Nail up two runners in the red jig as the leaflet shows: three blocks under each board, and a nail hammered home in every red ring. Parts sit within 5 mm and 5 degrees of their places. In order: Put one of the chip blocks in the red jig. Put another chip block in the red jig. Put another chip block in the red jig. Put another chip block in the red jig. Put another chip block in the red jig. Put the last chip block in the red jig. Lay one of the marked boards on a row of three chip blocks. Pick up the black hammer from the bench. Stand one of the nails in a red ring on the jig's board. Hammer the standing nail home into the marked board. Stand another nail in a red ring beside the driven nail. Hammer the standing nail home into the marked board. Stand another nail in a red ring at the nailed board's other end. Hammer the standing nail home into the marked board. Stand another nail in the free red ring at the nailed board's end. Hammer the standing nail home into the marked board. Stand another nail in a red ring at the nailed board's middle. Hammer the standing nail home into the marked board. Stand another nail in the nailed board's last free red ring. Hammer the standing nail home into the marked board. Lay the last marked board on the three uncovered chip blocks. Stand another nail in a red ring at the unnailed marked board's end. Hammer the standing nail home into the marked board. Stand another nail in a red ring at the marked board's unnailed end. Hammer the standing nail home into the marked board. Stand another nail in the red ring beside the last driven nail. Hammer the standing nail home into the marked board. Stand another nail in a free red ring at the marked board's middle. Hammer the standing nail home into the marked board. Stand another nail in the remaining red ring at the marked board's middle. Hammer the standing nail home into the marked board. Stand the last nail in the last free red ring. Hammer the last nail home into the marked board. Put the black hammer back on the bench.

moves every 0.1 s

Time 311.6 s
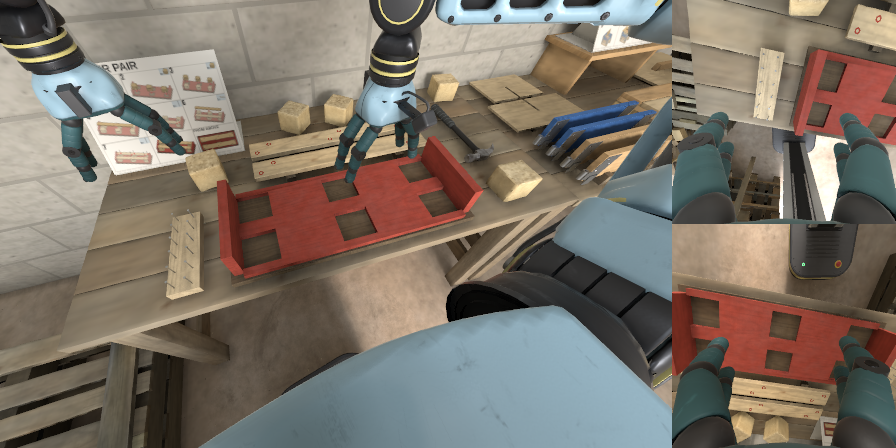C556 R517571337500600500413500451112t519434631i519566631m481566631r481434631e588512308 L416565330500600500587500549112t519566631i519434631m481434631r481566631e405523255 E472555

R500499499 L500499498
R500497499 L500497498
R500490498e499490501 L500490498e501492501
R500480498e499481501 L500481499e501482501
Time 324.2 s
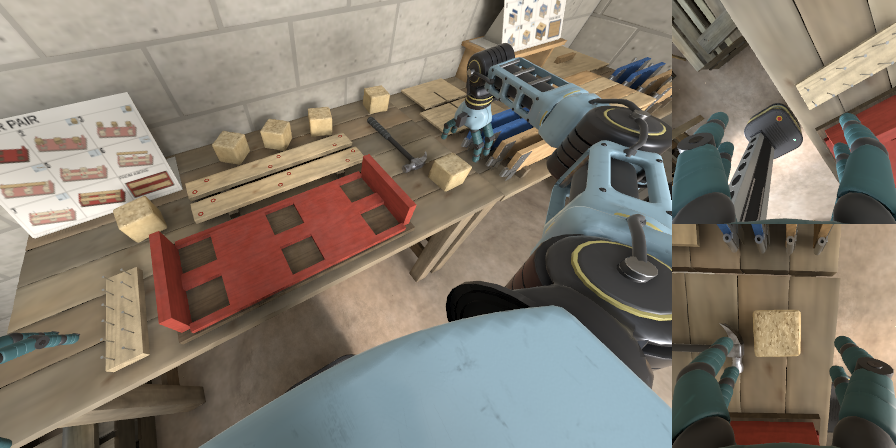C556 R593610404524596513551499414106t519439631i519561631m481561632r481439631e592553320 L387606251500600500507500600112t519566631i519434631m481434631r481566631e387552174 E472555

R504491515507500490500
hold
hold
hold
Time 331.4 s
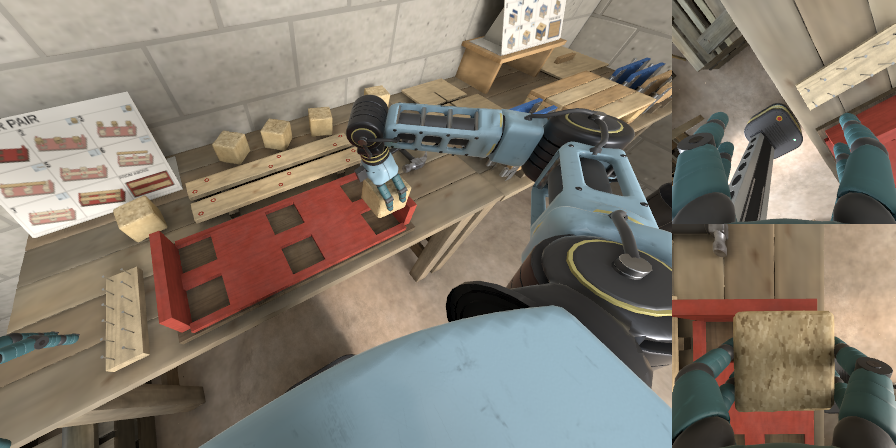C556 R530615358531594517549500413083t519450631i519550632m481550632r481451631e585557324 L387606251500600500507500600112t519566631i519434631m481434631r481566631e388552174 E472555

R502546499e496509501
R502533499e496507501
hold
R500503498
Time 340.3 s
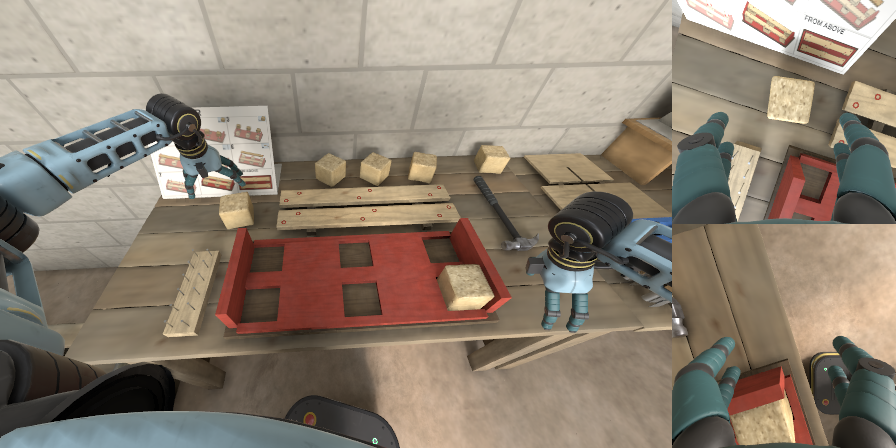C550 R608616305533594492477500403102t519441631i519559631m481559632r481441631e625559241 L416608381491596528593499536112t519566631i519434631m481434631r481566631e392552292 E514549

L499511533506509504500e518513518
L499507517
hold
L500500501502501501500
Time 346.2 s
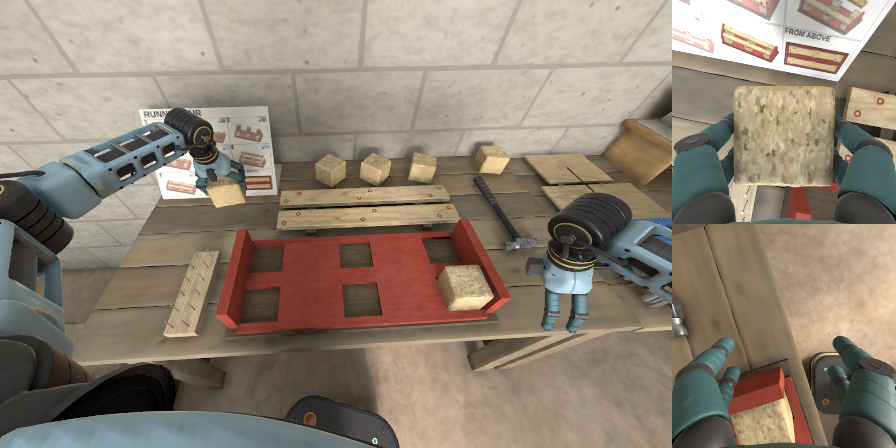C550 R608617305533594492477500403102t519441631i519559631m481559632r481441631e625559241 L419613386491594533597500525083t519550631i519450632m481450631r481550632e396557296 E514549

L537477471500502500500
L546488464500503500500
L552495459e496497496
L553498458500503499500e500498500
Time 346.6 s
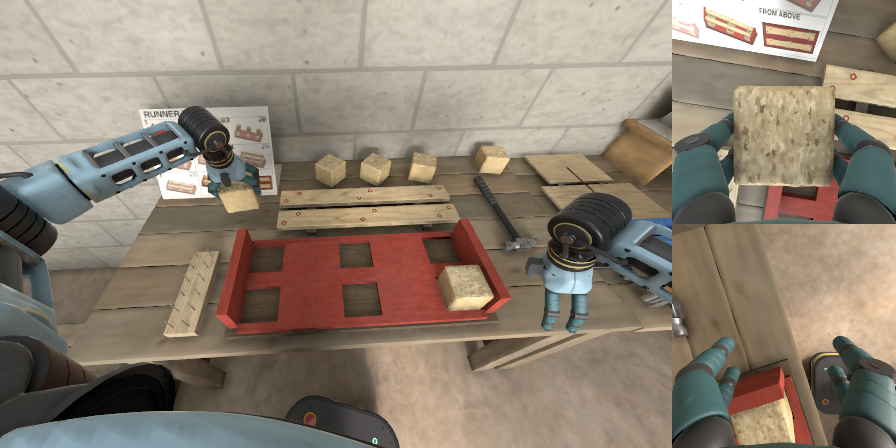C550 R608617305533594492477500403102t519441631i519559631m481559632r481441631e625559241 L434609375491594534597501523083t519550631i519450632m481450631r481550632e394556294 E514549

L554498457499503499500e504499504
L554499457499503499500e508500508
L554499457499503500500
L554499457499503500500
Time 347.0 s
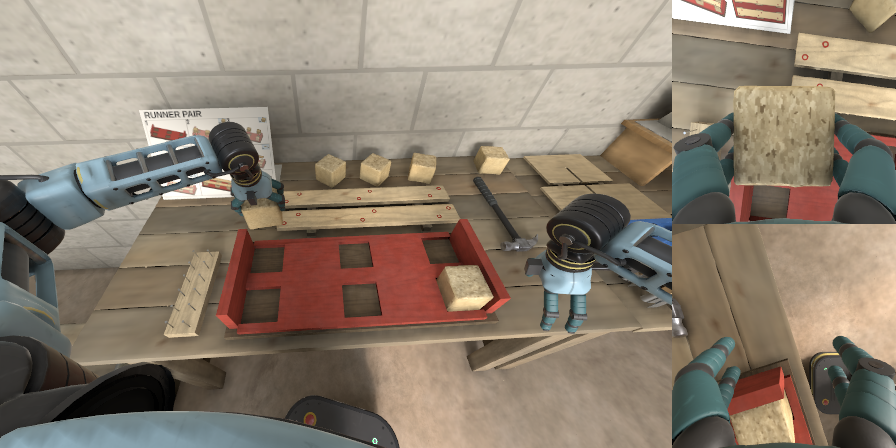C550 R608617305533594492477500403102t519441631i519559631m481559632r481441631e625559241 L453610361493594534598501519083t519550631i519450632m481450631r481550632e395556295 E514549

L554499457499503500500
L553499458500503499500
L553499458500503499500
L553498458500503500500
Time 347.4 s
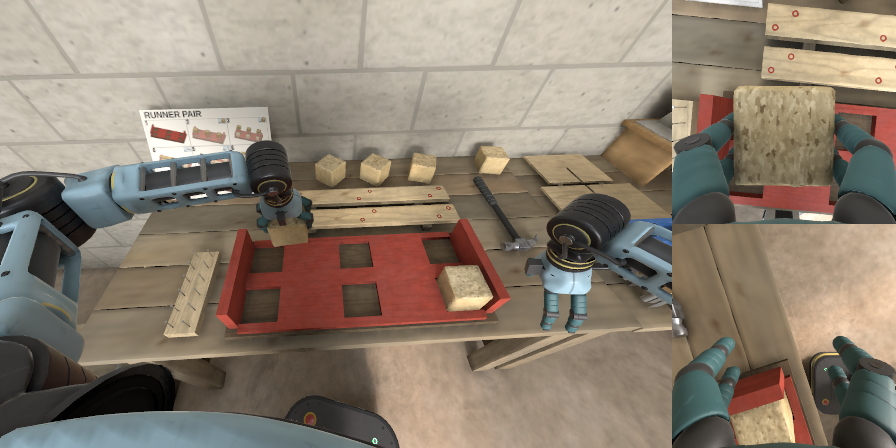C550 R608617305533594492477500403102t519441631i519559631m481559632r481441631e625559241 L472610347494594534599500516083t519550631i519450632m481450631r481550632e401558301 E514549

L553498457499503500500e537504524
L553499457499503500500e541502524
L553499457499503500500
L553499458500503500500
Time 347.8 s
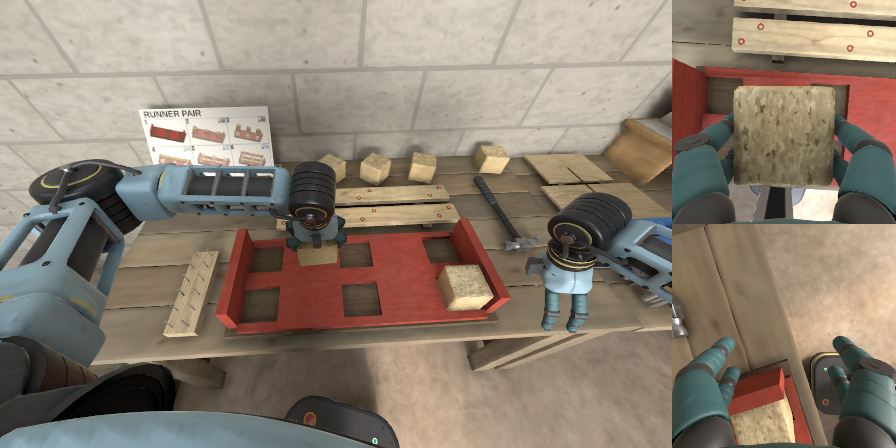C550 R608617305533594492477500403102t519441631i519559631m481559632r481441631e625559241 L491610332495594534599501513083t519550631i519450632m481450631r481550632e415558310 E514549

L552499458500503499500
L551499458500503499500
L548502460500503499500
L543507464500503500500
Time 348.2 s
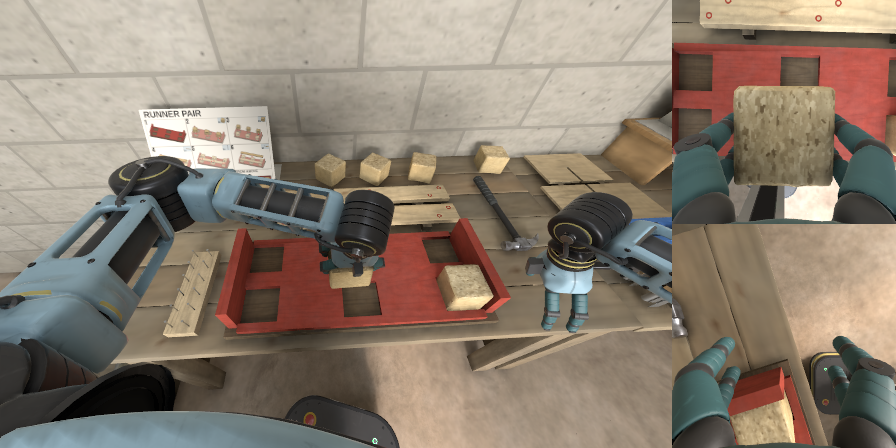C550 R608617305533594492477500403102t519441631i519559631m481559632r481441631e625559241 L509610319496594534600501510083t519550631i519450632m481450631r481550632e434560316 E514549

L531521474
L518534485
L506546493
L500548498
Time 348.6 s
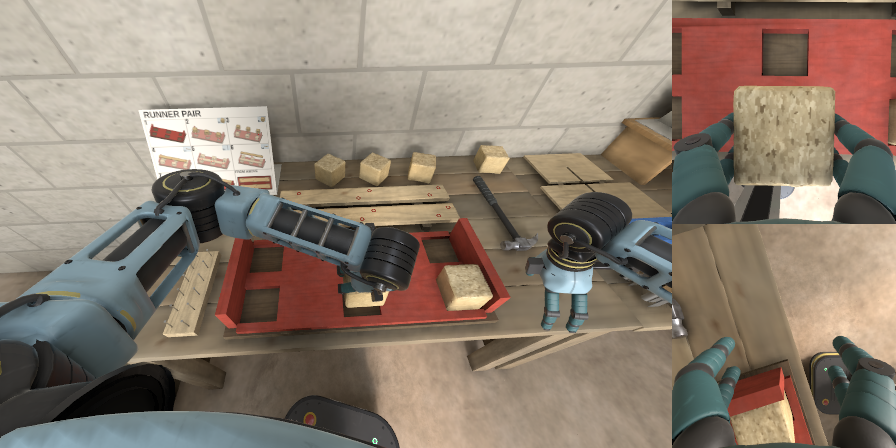C550 R608617305533594492477500403102t519441631i519559631m481559632r481441631e624559241 L516623314496594534600502509083t519550631i519450632m481450631r481550632e444566316 E514549

L498535499
L498516499500501499500
L498503499
hold
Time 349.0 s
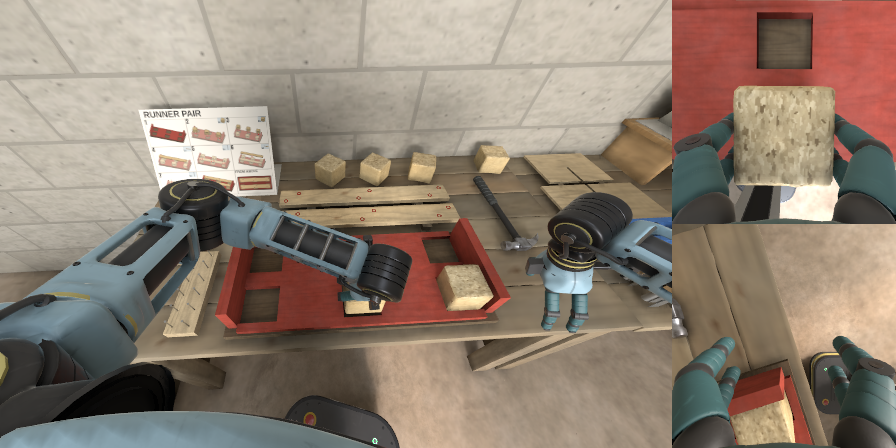C550 R608617305533594492477500403102t519441631i519559631m481559632r481441631e625559241 L516630314497594534600501508083t519550631i519450632m481450631r481550632e444570314 E514549

hold
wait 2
L498499500
hold
hold
